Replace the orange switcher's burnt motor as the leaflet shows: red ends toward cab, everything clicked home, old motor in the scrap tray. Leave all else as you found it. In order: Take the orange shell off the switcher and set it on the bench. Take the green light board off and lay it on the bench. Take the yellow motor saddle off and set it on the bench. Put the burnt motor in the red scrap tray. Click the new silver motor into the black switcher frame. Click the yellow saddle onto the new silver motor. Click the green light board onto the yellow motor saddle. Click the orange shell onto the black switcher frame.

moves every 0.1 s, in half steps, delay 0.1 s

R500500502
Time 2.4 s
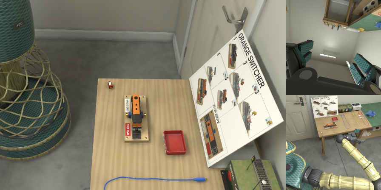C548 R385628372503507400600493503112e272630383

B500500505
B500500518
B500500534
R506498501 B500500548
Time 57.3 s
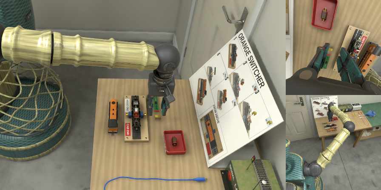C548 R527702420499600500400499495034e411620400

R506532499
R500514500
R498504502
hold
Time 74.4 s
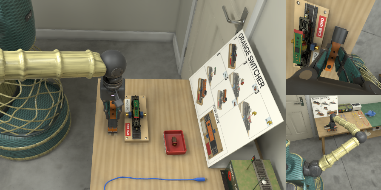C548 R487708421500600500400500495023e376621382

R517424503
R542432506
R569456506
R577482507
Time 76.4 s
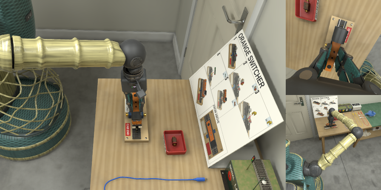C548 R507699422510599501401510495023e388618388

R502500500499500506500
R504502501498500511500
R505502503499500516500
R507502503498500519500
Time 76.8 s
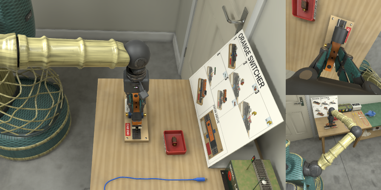C548 R507700422502600501400502495023e393617390

R504502501499500513500
R500504502
R498504500499500496500
R496504501500500492500
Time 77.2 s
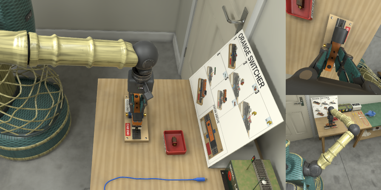C548 R508701422497600500400497495023e396616392

hold
hold
hold
hold
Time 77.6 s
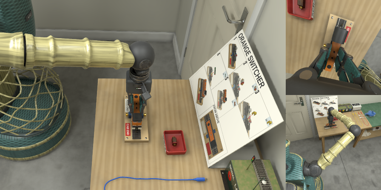C548 R507701422500600500400500495023e394617391

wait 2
R500504500
R500512500
R500516500
R498518500
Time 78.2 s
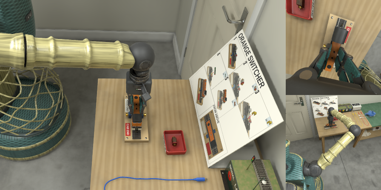C548 R507702422500600500400500495023e394617391

R500524500
R500528500
R500530500
hold
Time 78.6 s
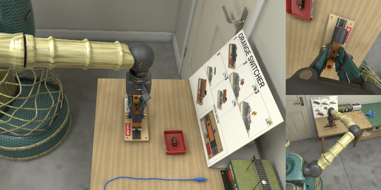C548 R507702422500600500400500495023e395617391

hold
R500520500
R500512500
R498504500
R500498500
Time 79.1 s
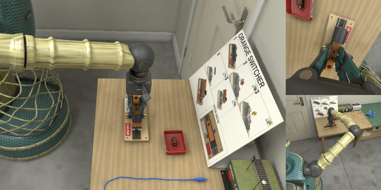C548 R507702422500600500400500495023e394617391

R500496502
hold
hold
R500496502500500500519
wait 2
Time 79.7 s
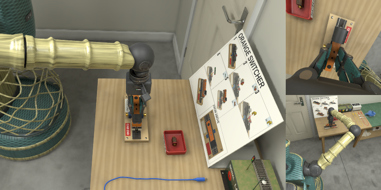C548 R507702422500600500400500495026e394617391

hold
hold
hold
R498492500
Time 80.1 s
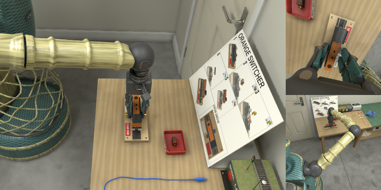C548 R507702422500600500400500495042e394617391

R498480500
R498458502
R497434505497500496500
R484422510493500487540
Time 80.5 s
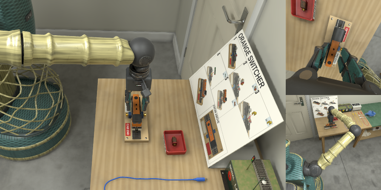C548 R507693422501600500400501495042e392614391

R463428518489500476540
R448440523485500466540
R444450524481500459540
R442456526481500457530
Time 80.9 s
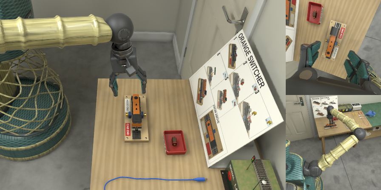C548 R497679426526596488403525493094e373610386

R443456528481500459500
R446462525484500464500
R458468523488500470500
R469478517489500478500e463530481
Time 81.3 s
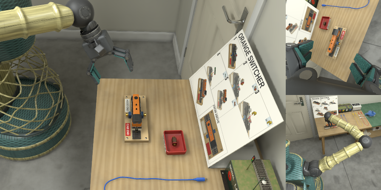C548 R486671432552583477414551489112e355614380

R480486510493500487500e482534481
R491492506496500493500e491524488
hold
R498498502
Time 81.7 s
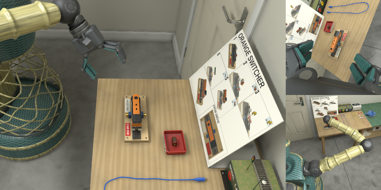C548 R483669433558578475418556487112e352619377

hold
hold
hold
hold
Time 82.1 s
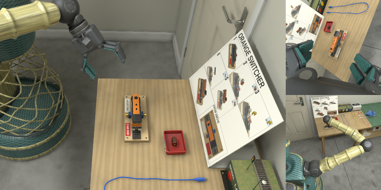C548 R482669433557578475418556487112e352619377

R500500502
hold
hold
hold
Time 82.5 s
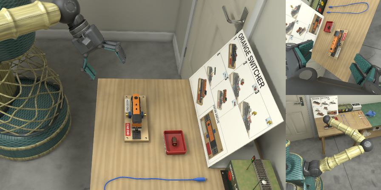C548 R483669433557578475418556487112e352619377

hold
hold
hold
hold
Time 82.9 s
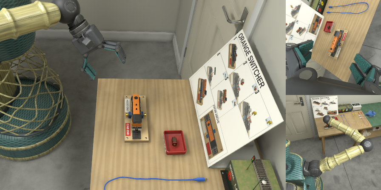C548 R483669433557578475418556487112e352619377

done
